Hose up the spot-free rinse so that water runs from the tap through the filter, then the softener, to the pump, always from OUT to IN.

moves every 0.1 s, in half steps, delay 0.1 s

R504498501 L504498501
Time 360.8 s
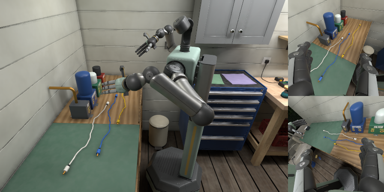C531 R496598589437550441455538581126t500425645i523574647m500574647r477574647e569611679 L464610462454550573588515545126t500576645i523426647m500426647r477426647e563611401

B500501503
B500504510
B501507521
B501511531
B501515541
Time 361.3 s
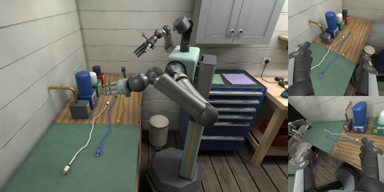C531 R493598585440550438451538578126t500425645i523574647m500574647r477574647e564611678 L466609455451550571586515549126t500576645i523426647m500426647r477426647e567611400

B501518549
B502521556
B502523563
B501525570
B501526575
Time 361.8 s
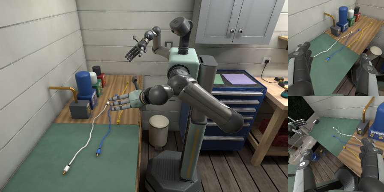C531 R480598555454550427436538566126t500425645i523574647m500574647r477574647e532611662 L480610423437550559574514566126t500576645i523426647m500426647r477426647e589611390

B501528577
B501529579
B501529579
B501528578
B501526574
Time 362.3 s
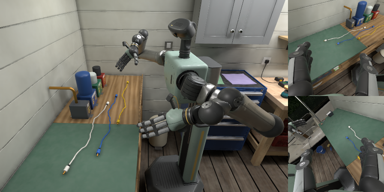C531 R473598509478550417419538544126t500425645i523574647m500574647r477574647e491611628 L512610383422550538551514585126t500576645i523426647m500426647r477426647e625611385

B501525569
B501523564
B501521558
R501500504 B501518552
B501515543
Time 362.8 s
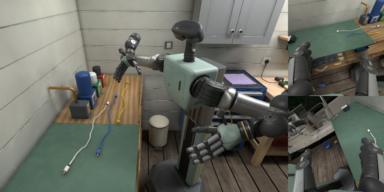C531 R477598472499550414410538523126t500425645i523574647m500574647r477574647e465611590 L547610359415550518529514595126t500576645i523426647m500426647r477426647e657611389

B501512534
B501509524
B501505514
hold
hold
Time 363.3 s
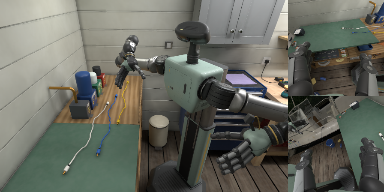C531 R482598457508551414409538514126t500425645i523574647m500574647r477574647e456611570 L562610352414550510519514597126t500576645i523426647m500426647r477426647e671611394

hold
hold
hold
hold
Ri500504499r500504499
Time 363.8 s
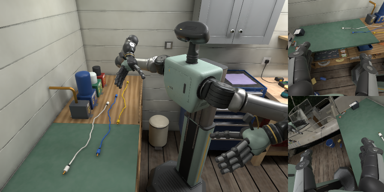C531 R481598458508550414409538514126t500425645i523574647m500574647r477574647e456611570 L561610353414550510519514597126t500576645i523426647m500426647r477426647e671611394

Ri500512494r500512494
Ri500518490r500518490
Ri500519489r500519489
Ri500514491r500514491
Ri500512491r500512491
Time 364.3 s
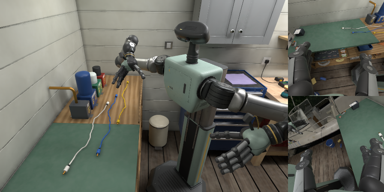C531 R481598458508550414409538514126t500425645i523593637m500574647r477593637e456611570 L561610353414550510519514597126t500576645i523426647m500426647r477426647e671611394

Ri500508493r500508493
Ri500506495r500506495
R501500504500500498500t500501500m500499500
R496504511502506478500t500505500m500496500e517498530
R488510520504512450500t500508500m500492500
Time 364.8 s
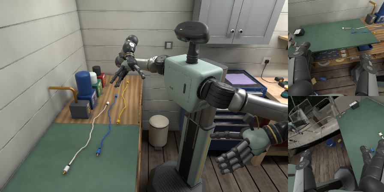C531 R481598458508551414410540515126t500425645i523603629m500573647r477603629e456611570 L561610353414550510519514597126t500576645i523426647m500426647r477426647e671611394

R482516531505516423500t500510500m500490500
R476522538506520405500t500511500m500490500e545552552
R474522540509520404500t500509500m500490500
R477524536508518410500t500508500m500489500
R481522535506518418500t500506499m500489499e553540543
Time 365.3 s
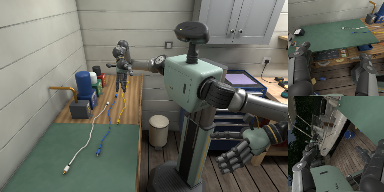C531 R476603466531541414468589532102t500439646i523603629m500558647r477603629e467620584 L561610353414550510519514597126t500576645i523426647m500426647r477426647e671611394

R482524537508518418500t500506499m500489499e550554528
R482526539508518416500t500506500m500490500
R479530545508518410500t500507500m500489500
R477534553505520401500t500508500m500489500
R476538562505522393500t500509500m500488500
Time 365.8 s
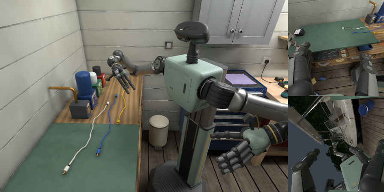C531 R470610477540517410550579537078t500447645i523603629m500542647r477603629e481638590 L562610353414550510519514597126t500576645i523426647m500426647r477426647e671611394

R476542569502522388500t500509500m500489500
R475544575498522387500t500509500m500495500
R476544579493522389500t500509500m500496500
R478544583491522390500t500509500
R479548588487524391500t500510500
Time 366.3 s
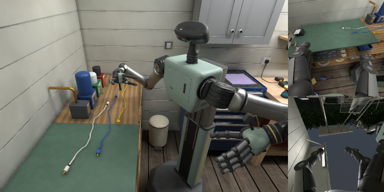C531 R462621497517482403598491519056t500458645i523603629m500532647r477603629e511667585 L562610353414550510519514597126t500576645i523426647m500426647r477426647e671611394

R478548593480526392500t500503499m500495499
R478550600475528391500t500513497i500496503m500478494r500496503
R482548604469528396500t500502500i500499500m500500501r500499500e608528429
R481550608463530397500t500502500m500501501e587524419
R480552610456532400500t500500501i500502498m500511503r500502498e574516423
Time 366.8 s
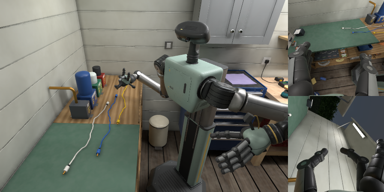C531 R454635525464470412547412511035t500469644i523600631m500521645r477600631e546679570 L562610353414550510519515597126t500576645i523426647m500426647r477426647e671611394

R482550613449534404500i500501500r500501500e564508433
R486550615440536411500m500504500
R487550620431540417500i500501500r500501500
R487548620425544426500
R489548618423548436500
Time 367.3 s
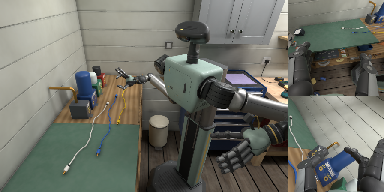C531 R449649557417483447479421557043t500469645i523603629m500530647r477603629e563681552 L562610353414550510519515597126t500576645i523426647m500426647r477426647e671611394

R491548618427552447500
R491546618437556457500e491512453
R493544619449562468500
R495544621463566472500
R498542622472568476500
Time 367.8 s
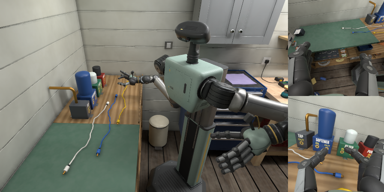C531 R448662587400504495494472596044t500469645i523602630m500530646r477602630e564683539 L562610353414550510519515597126t500576645i523426647m500426647r477426647e671611394

R500540622480570478500
R503538621482572478500
R505536619480572480500
R505536611479568482500
R504528582483552484500e382510469
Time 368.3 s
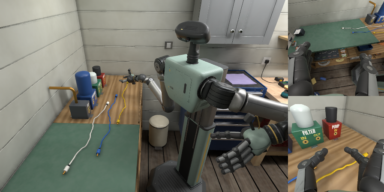C531 R450675625424532557557489581044t500469645i523602630m500530646r477602630e548688530 L562610353414550510519514597126t500576645i523426647m500426647r477426647e671611394

R504520564484542489500e381500471
R505514560485540491500e387492484
R503516558485538491500e395488506
R504516554483538491500e404484530
R506516554483540493500e401478546
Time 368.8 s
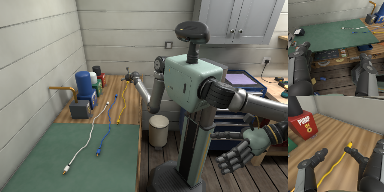C531 R453681643454548575583493555044t500469645i523602630m500530646r477602630e519688526 L562610353414550510519514597126t500576645i523426647m500426647r477426647e671611394

R506514554483538493500e398468551
R505514556483538493500e389456556
R508516565479546492500e373432567
R512522576473558491500e373410595
R514520572473558491500
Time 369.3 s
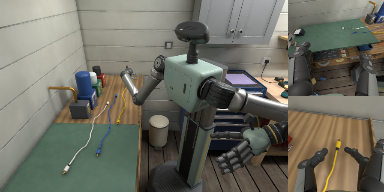C531 R455687657484562577597495525044t500469645i523602630m500530646r477602630e490677539 L562610353414550510519514597126t500576645i523426647m500426647r477426647e671611394

R515514560479546494500
R511506537487530495500e456438557
Re478470520
hold
R502496498
